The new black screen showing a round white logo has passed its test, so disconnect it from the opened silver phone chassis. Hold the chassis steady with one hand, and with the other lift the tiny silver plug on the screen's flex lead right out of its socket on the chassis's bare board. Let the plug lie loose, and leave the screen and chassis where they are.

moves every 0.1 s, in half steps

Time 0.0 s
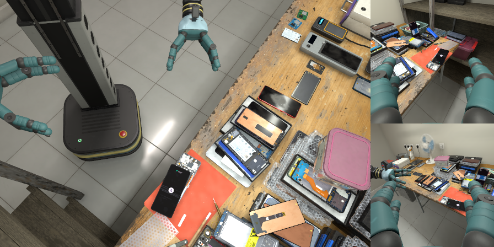C567 R439602302597525508504515401112t519434631i519566631m481566631r481434631e337620348 L512637351503537407400501497112t519566631i519434631m481434631r481566631e441608432

R498500502 L498498502
R502498500
R517498496502504504500
R544494487503510510500e522486466
R577488479502518516500e539474442 L498500500
R608480471497526522500e554458418
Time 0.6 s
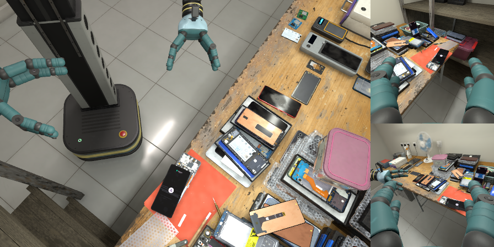C567 R443602300596528506501516401112t519434631i519566631m481566631r481434631e341618343 L512637351503537407400501497112t519566631i519434631m481434631r481566631e440608432

R633466465491536523500e570438404
R647448465480544518500e581416393
R651428470465546508500e585396393
R646408477450544496500e586380402
R634394490437536484500e583368415
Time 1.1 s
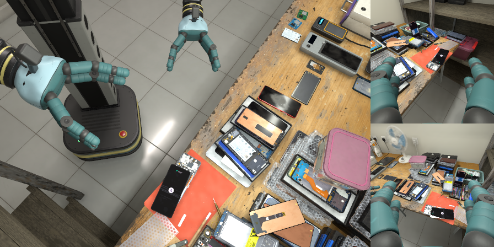C567 R471595293590539478474504403112t519434631i519566631m481566631r481434631e356602323 L512637350504537407400501497112t519566631i519434631m481434631r481566631e440608432

R618386506430524476500e575366432
R601392518429510473500e564370449
R581406528434498476500e554384466
R559428527444492481500e541406479
R540450523459490487500e527432489
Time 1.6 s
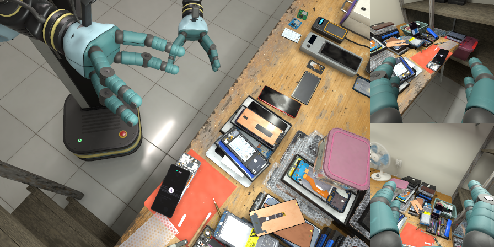C567 R494573294589508456461466415112t519434631i519566631m481566631r481434631e369578313 L512637350504537407400501497112t519566631i519434631m481434631r481566631e440608432

R520472515e515460496 L498498502
R507486509488496497500e508480499
hold
hold
hold
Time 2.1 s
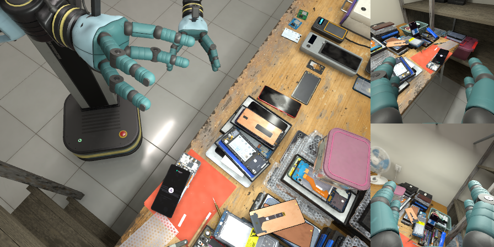C567 R497569296591500458462458418112t519434631i519566631m481566631r481434631e371573313 L512637350503537407400501497112t519566631i519434631m481434631r481566631e440608432

hold
hold
hold
R494496503
hold
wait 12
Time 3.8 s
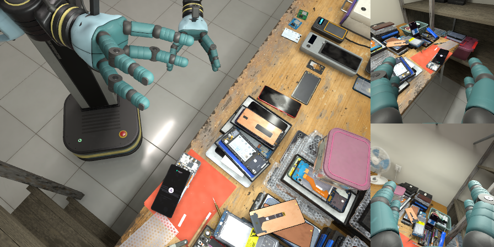C567 R497569296591500458462458418112t519434631i519566631m481566631r481434631e370573312 L512637350503537407400501497112t519566631i519434631m481434631r481566631e440608432

L500490496502500498500t500493500i500507500m500507500r500493500
L505478489506502499500t500488500i500512500m500512500r500488500
L513456475512504497500t500488500i500512500m500512500r500488500
L523434462519506496500t500489500i500511500m500511500r500489500
L530412449525508497500t500489500i500511500m500511500r500489500
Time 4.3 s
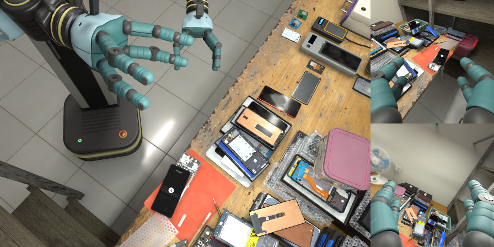C567 R497569296591500458462458418112t519434631i519566631m481566631r481434631e370573312 L515630346502544410400502499086t519551631i519448631m481448631r481552631e446607434

L536398438531510496500t500489494i500511496m500511496r500489496
L536390432533510496500t500489488i500511491m500511491r500489491
L537386428533510494500t500484482i500515484m500515484r500485484
L535386428533510494500t500486486i500515484m500515484r500485484
L535386426533510494500t500490490i500512487m500512487r500488487
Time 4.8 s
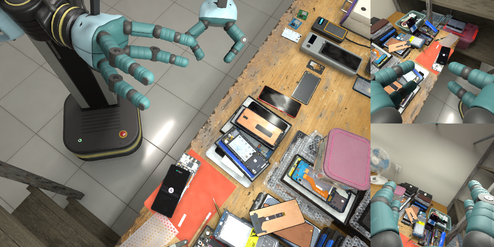C567 R497569296591500458462458418112t519434631i519566631m481566631r481434631e370573312 L523610333496563423400504508043t519528613i519469616m481469616r481531616e476602433

L533386423533510494500t500491495i500509491m500509491r500491491
L532386421533510494500t500491497i500508495m500508495r500492495
L530386421533510494500t500491498i500509497m500509497r500491497
L526386418533510492500t500494499i500510499m500510499r500490499
L522388416533510492500t500495500i500506500m500506500r500494500
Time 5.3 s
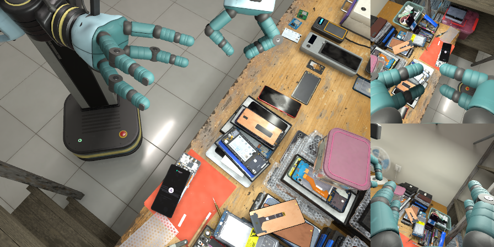C567 R497569296591500458462458418112t519434631i519566631m481566631r481434631e370573312 L529591318494578438401504516020t519517609i519481609m481481609r481519609e508582416

L517390411533510492500t500496500i500505500m500505500r500495500
L509394406533510494500t500499500i500502499m500502499r500498499
L499404403533510494500t500496497i500508495m500508495r500492495
L476426398533510494500t500498499i500503498m500503498r500497498e499324371
L452456398533512492500t500496498i500506497m500506497r500494497
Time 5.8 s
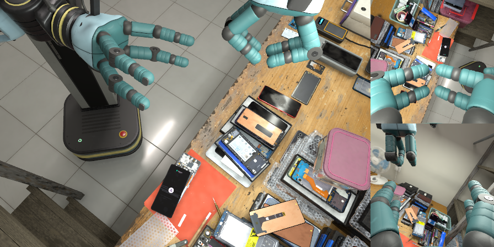C567 R497569296591500458462458418112t519434631i519566631m481566631r481434631e370573312 L530570298493592462403503525007t519512607i519488607m481488607r481512607e519546393

L422502412533512494500t500500501i500500501m500500501r500500501
L408540431531512494500t500501502i500498503m500498503r500502503
L412560459527510495500t500502502
L426562479523510497500i500498502m500498502r500502502
L444552493516508498500
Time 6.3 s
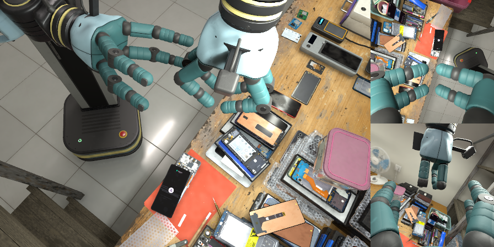C567 R497569296591500458462458418112t519434631i519566631m481566631r481434631e370573312 L515578287495598482405501532009t519513609i519487609m481487609r481513609e513532374

L462536499512504499500
L478520501
hold
hold
hold
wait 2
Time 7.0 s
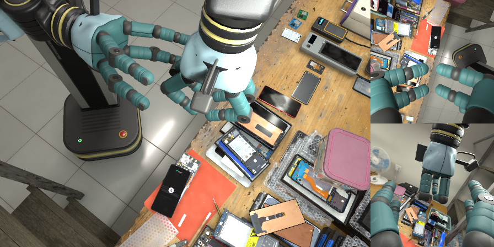C567 R497569296591500458462458418112t519434631i519566631m481566631r481434631e370573312 L512582287495599486406500533009t519513609i519487609m481487609r481513609e512531371

hold
L494498503
hold
hold
L496496503
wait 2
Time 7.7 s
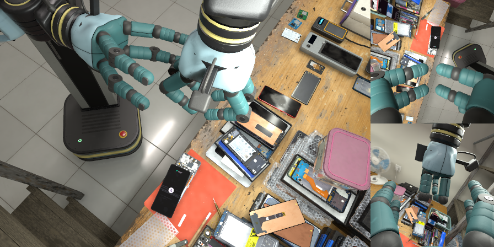C567 R497569296591500458462458418112t519434631i519566631m481566631r481434631e370573312 L511581287495599486406500533009t519513609i519487609m481487609r481513609e512531371

hold
R496500502 L498500504
R496506502e502506500 L498506504e498508496
R498514504e502516500 L498514504e498518496
R498524504e502526500 L496524502e498528496
R498534502e504536502 L496534502e498538496
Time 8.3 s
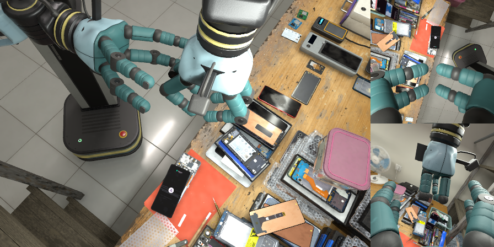C567 R497571296591500458462458418112t519434631i519566631m481566631r481434631e370575312 L511583287495599486406500533009t519513609i519487609m481487609r481513609e512533372

R496544502e502546502 L498546502e500548496
R496556502e502556502 L498556502e500554496
R496564502e502564504 L498564502e500558496
R498564502e502564504 L496564503e500558496
R498560502e502560502 L496560503e500558498
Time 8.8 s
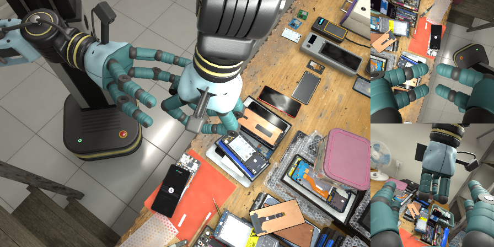C567 R497584296591500458462458418112t519434631i519566631m481566631r481434631e370586313 L511596287495599486406500533009t519513609i519487609m481487609r481513609e513544371

R498558504e502560502 L498558504e500558498
R496556503e502558502 L498556502e498558496
R496554503e502556500 L498554502e498556496
R496554502e502556500 L498554502e498558496
R498556502e502556500 L498556502e498558496
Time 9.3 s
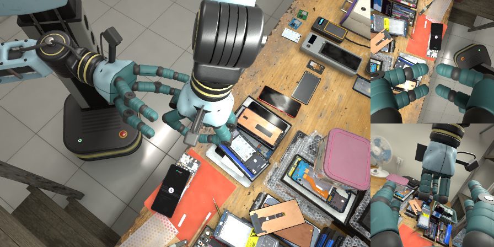C567 R497595296591500458462458418112t519434631i519566631m481566631r481434631e370597313 L511608287495599486406500533009t519513609i519487609m481487609r481513609e513555371

R498558502e502560502 L498558502e498560496
R498558502e502560502 L496558502e500560496
R498552502e502556502 L496552503e500558496
R498554502e502554502 L496554503e500556498
R496552502e502554500 L498552504e498554498
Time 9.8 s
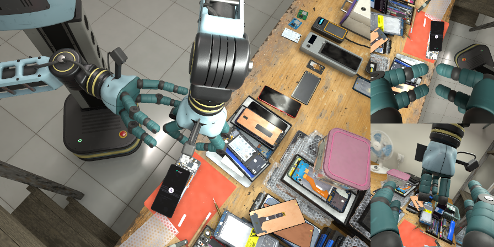C567 R497607296591500458462458418112t519434631i519566631m481566631r481434631e370609313 L511619287495599486406500533009t519513609i519487609m481487609r481513609e513567372

R496556502e502558500 L498556502e498556496
R496554502e502556500 L498554502e498558496
R498556502e502558500 L498556502e498558496
R498556502e502558500 L498556502e498560496
R498560504e502562502 L498560502e500562496
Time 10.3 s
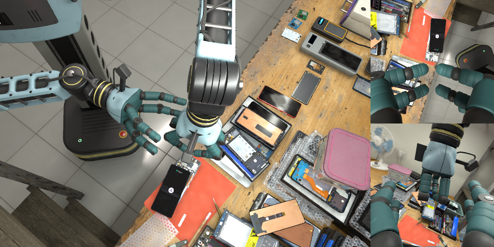C567 R497617296591500458462458418112t519434631i519566631m481566631r481434631e370620313 L511630287495599486406500533009t519513609i519487609m481487609r481513609e513578371

R498556504e502558500 L498556502e500558496
R498554502e502556500 L498554502e498556498
R498556502e502558500 L498556502e498558498
R496558502e502560500 L496556503e500560498
R496558502e502560502 L498558504e500560498
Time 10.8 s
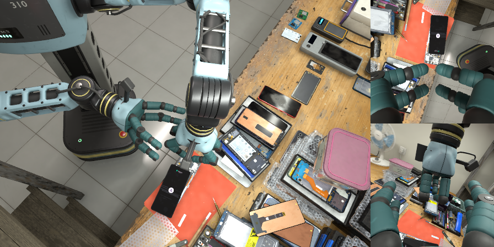C567 R497630296591500458462458418112t519434631i519566631m481566631r481434631e370632313 L511642287495599486406500533009t519513609i519487609m481487609r481513609e512590371

R498554502e502556500 L498554502e500558498
R498554502e502556500 L498554502e498558496
R498552502e502556500 L498552502e498558496
R498548502e502552498 L498548502e498556496
R498540502e502544498 L498540502e498550496
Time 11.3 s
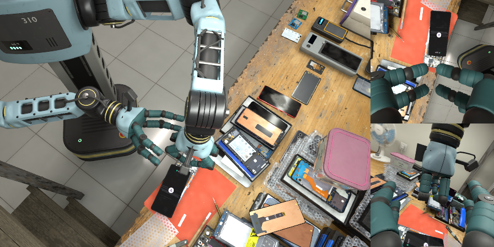C567 R497641296591500458462458418112t519434631i519566631m481566631r481434631e370643312 L511653287495599486406499533009t519513609i519487609m481487609r481513609e512601371

R498530502e502532498 L496528502e498538496
R498518502e502520500 L496516502
hold
hold
hold
L498502502
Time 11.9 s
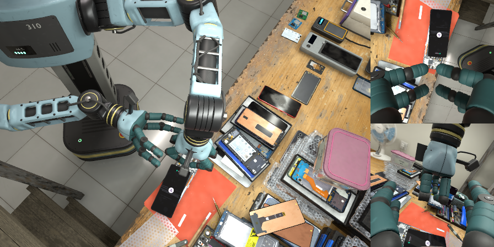C567 R497644296591500458462458418112t519434631i519566631m481566631r481434631e370647312 L511656287495599486406500533009t519513609i519487609m481487609r481513609e512606371

R496506502 L498508502
R496518502e500520502 L498520502e500520498
R496536502e500538502 L498534502e500536498
R498552502e502554502 L498552502e500550498
R498562502e502562504 L498562502e500558498
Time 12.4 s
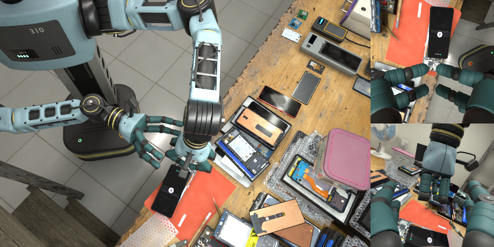C567 R496650296591500458462458418112t519434631i519566631m481566631r481434631e370652312 L511662287495599486406500533009t519513609i519487609m481487609r481513609e512611371

R498562502e502560502 L498562502e500558498
R498560502e502560502 L498560502e500558498
R498558502e502558502 L498556502e500556498
R498552502e502554502 L498552502e498554498
R498550502e502554500 L498550502e498554498
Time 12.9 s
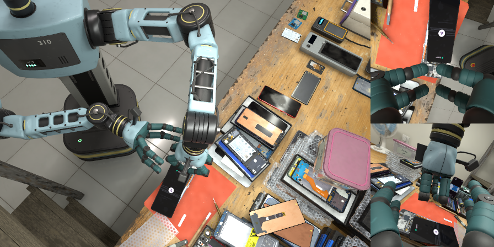C567 R497662296591500458462458418112t519434631i519566631m481566631r481434631e370664313 L511674287495599486406500533009t519513609i519487609m481487609r481513609e513622371

R498552502e502556500 L498552502e498556498
R498556502e502558500 L498556502e500560498
R498558502e502558500 L498558502e500560498
R498558502e502558500 L498558502e500560498
R498554502e502556500 L498554502e498558498
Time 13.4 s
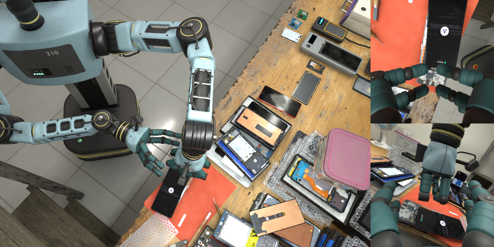C567 R497674296591500458462458418112t519434631i519566631m481566631r481434631e370675313 L511686287495599486406500533009t519513609i519487609m481487609r481513609e513633371

R498544502e502550498 L498544502e498556498
R498530502e502536498 L498530502e498542498
hold
hold
hold
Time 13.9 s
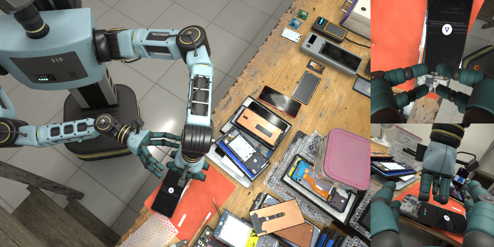C567 R497678296591500458462458418112t519434631i519566631m481566631r481434631e370682312 L511691287495599486406500533009t519513609i519487609m481487609r481513609e512641371

hold
R502504496502500500500 L500502502
R507506491504500500500 L500506500500502498500
R514510482506500499500 L500510500
R519514476508500499500 L500514498
R521520474510500499500 L500516498
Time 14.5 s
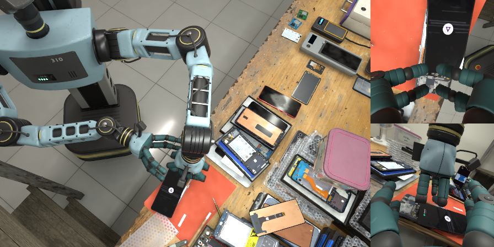C567 R499680293591501458462460417112t519434631i519566631m481566631r481434631e372683314 L511692287495599486406500534009t519513609i519487609m481487609r481513609e512641371

R521522474512500499500 L502516498
R519526476512500499500 L500516500500502500500
R517526480510500499500 L500514500
R512526487508500499500e516500514 L498512502
R507524491508500499500e513498510 L498510502
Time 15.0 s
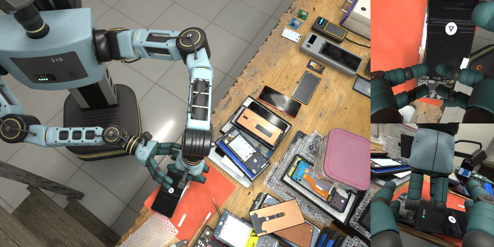C567 R503685289591504458462467414112t519434631i519566631m481566631r481434631e376684317 L512696286495599486406500535009t519513609i519487609m481487609r481513609e512642371

R502518496
R500512500 L498504502
hold
hold
Rr500498499
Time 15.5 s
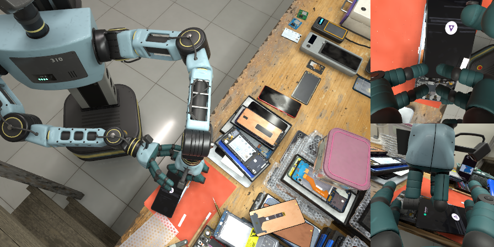C567 R504687288591505459462470413112t519434631i519566631m481566631r481436632e377684318 L511697286495599486406500535009t519513609i519487609m481487609r481513609e513642371

L500500500
Rr500497499
hold
Rr500496499 L500502500
L500504500
Rr500495498 L500508500
L500508500
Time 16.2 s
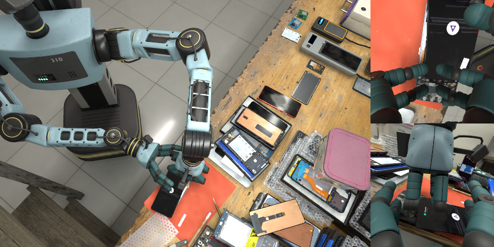C567 R504687288591505459462470412112t519434631i519566631m481566631r481436632e377684318 L512697286495599486406500535009t519513609i519487609m481487609r481513609e513643370

L500508500
L500506500
R498502500498500502500r500495498 L498506500
Rr500494497 L498506500
L498506502
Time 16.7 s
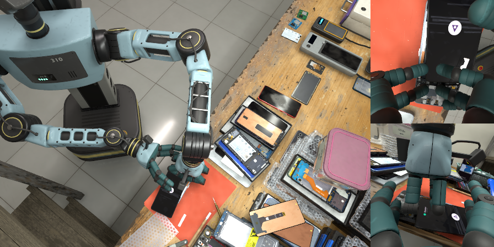C567 R504687288591505459462470412112t519434631i519566631m481566631r481435632e377684318 L512699286495599486406500535009t519513609i519487609m481487609r481513609e513643370

Rr500494497
R498506500 L500504502t500495500i500505500m500505500r500495500
R498498502 L500498500
Rr500494498 Lt500495500i500505500
Rr500493498 Lt500495500i500505500m500499500r500501500
R498500502r500494498 Lt500495500i500505500
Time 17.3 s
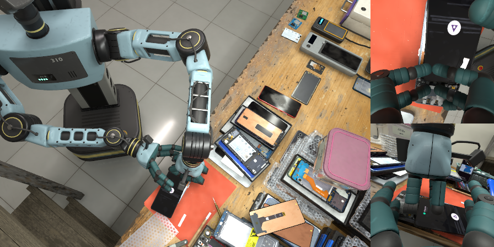C567 R504687288591505459462470413112t519434631i519566631m481566631r481434631e377683318 L512699286495599487406500535000t519507609i519493609m481490609r481511610e513643370

R498500502 L498500502t500495500i500505500
R498500502500500500500 Lt500494499i500506499
R498500502498500502500 Lt500496498i500505498
Lt500496496i500506495m500504498r500496498
R498500502498500502500 L498500502504500498500t500494494i500510491m500508495r500492496
L498500500513500495500t500492492i500513488m500511492r500489493
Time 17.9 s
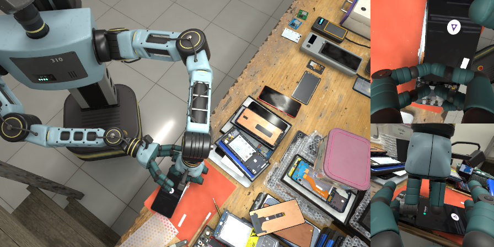C567 R504687288591505459462470413112t519434631i519566631m481566631r481433631e377683318 L512699286495599487406500535000t519504610i519494611m481490608r481510608e513643370

Rr500496497 L498500500523500493500t500491493i500513489
L498498500527500489500t500492493m500511492
L498498500530500487500
Rr500496498 L498498502527500489500r500490493
L498496502521500492500
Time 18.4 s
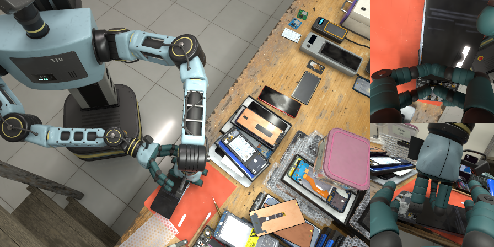C567 R504687288591505459462470413112t519434631i519566631m481566631r481433630e377683318 L512699286501600504406500535000t519504609i519494610m481491608r481510609e507640361

Rr500496499 L498494502
L500492502498500500500
Rr500497499 L498490502485500504500
Rr500497499 L500490502481500506500m500510493
L498492502
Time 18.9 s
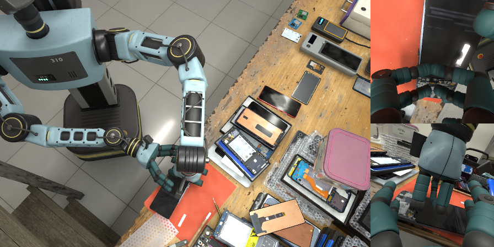C567 R504687288591505459462470413112t519434631i519566631m481566631r481433631e377683318 L512698286502600505406500535000t519504609i519494610m481492608r481510609e507639361

hold
Rr500497499
hold
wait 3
Rr500498499 L500500500
hold
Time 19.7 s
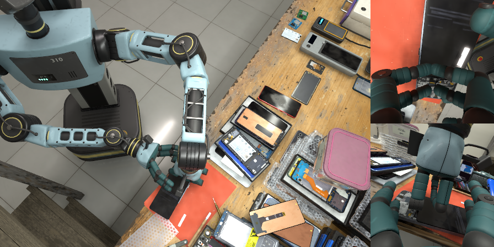C567 R504687288591505459462470412112t519434631i519566631m481566631r481434631e377683318 L512698286500600500406500535000t519504609i519494610m481492608r481510609e508640363

hold
L500498502
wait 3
R498496502 L500498504498498500500
R496492502 L499498506494496501500
R491486505e496504498 L501498512490492503500
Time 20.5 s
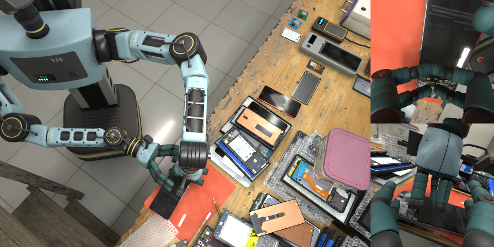C567 R504687288591505459462470413112t519434631i519566631m481566631r481433631e377683317 L512698286500600499406500534000t519504609i519494610m481492608r481510609e509640363

R487480509r500498500e491506495 L500498516485488504500
R482478514r500501501 L500498520483486504500
R478480516 L500500520483486504500
R478484516 L500504516483486504500
R478486514 L499506512485488504500
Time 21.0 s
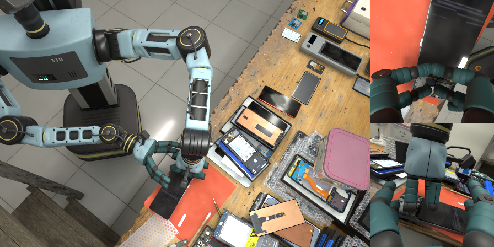C567 R501684290591505459462469413112t519434631i519566631m481566631r481433631e374684315 L513698289498599489403501525000t519504609i519494610m481492608r481510609e513642372

R483490510r500501500 L499506508489490505500
R487494509 L497504506492494503500
hold
R496498503 L498500502
hold
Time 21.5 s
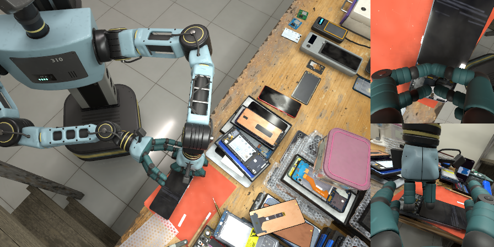C567 R498683291591505459462469413112t519434631i519566631m481566631r481434631e372684314 L513699290496598483402500521000t519504609i519494610m481492608r481510609e515644376

hold
Lt500493495i500511491m500508494r500491493
Lt500500497i500504495m500503497r500496496
Lt500507499i500495498m500497500r500502499
Lt500509500i500492499m500494501r500504500
Lm500494501
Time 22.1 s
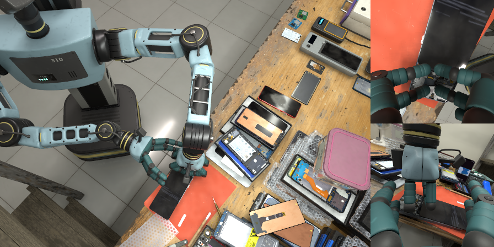C567 R499683291591505459462469413112t519434631i519566631m481566631r481434631e372684314 L513699290496598483402500521006t519511609i519489609m481488609r481512609e515644376

Lm500496501
Lm500499500
hold
R498496502 L498496502t500502500i500499500m500499500r500501500
R498494502498500498500 L498488502
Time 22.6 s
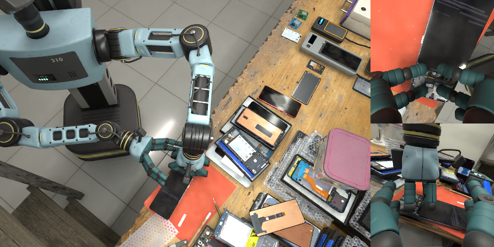C567 R499682291591505459462469413112t519434631i519566631m481566631r481434631e372684314 L513699290496598483402500521012t519514609i519486609m481486609r481514609e515644376

R498486502497500494500 L498474502t500511500i500489500m500489500r500511500
R496480502495500489500 L498456502498498498500t500513503i500486503m500486503r500514503
R496470502494500485500 L498436502t500511503
R496462503492500481500 L498414502498498496500
R496456503490500479500e505522513 L498404502498500496500
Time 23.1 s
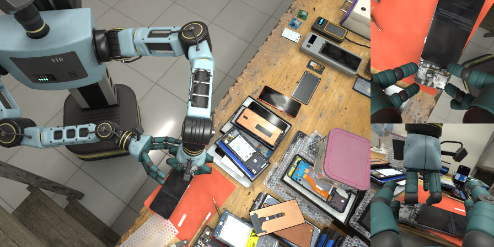C567 R498677292591496459460469414112t519434631i519566631m481566631r481434631e372687315 L513688290498598482402502520039t519528612i519473612m481472612r481527612e514642376

R496456503490500479500 L498404502498500496500i500499501r500501501
R496464502492500481500 L498418502498500496500
R496474502493500487500 L498438502
R496482502495500491500 L498460502
hold
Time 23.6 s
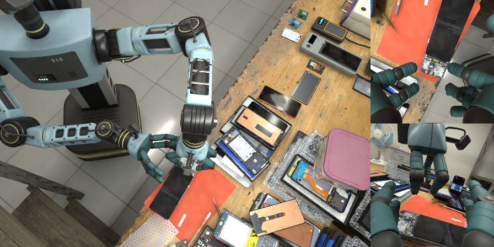C567 R498671292590485459457469415112t519434631i519566631m481566631r481434631e372690317 L513675290500598481402504520040t519528612i519472613m481472612r481528613e512636375

R498494502
hold
hold
hold
hold
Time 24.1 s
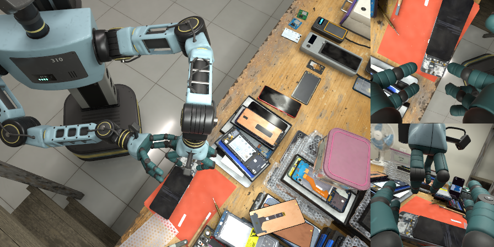C567 R498671292590485459456469415112t519434631i519566631m481566631r481434631e373691317 L513674290500598481402504520040t519528612i519472613m481472612r481528613e511636375

hold
hold
hold
hold
hold
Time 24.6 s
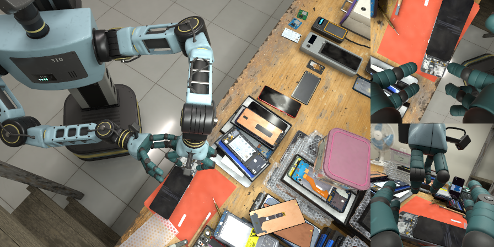C567 R498671292590485459456469415112t519434631i519566631m481566631r481434631e373691317 L513674290500598481402504520040t519528612i519472613m481472612r481528613e511636375

hold
hold
hold
hold
hold
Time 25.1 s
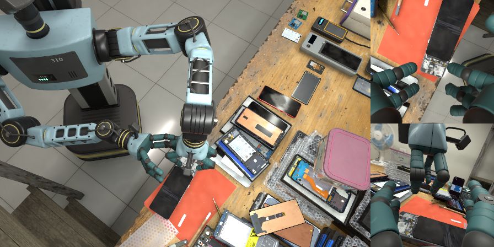C567 R498671292590485459456469415112t519434631i519566631m481566631r481434631e373691317 L513674290500598481402504520040t519528612i519472613m481472612r481528613e511636375

done
